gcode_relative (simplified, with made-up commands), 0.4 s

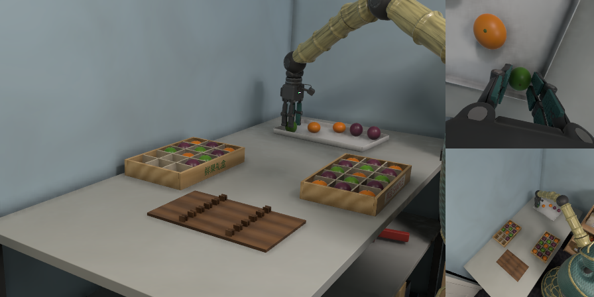R 845 -666 831, 0 0 -100, 17 99 0, 41. Base. Camera 51 1333 1321, 46 -84 -28, -87 -49 3

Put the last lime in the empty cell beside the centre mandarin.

G91 G1 X0.9 Y0.4 Z25.0 A0.0 B0.0 C0.0 S37.3
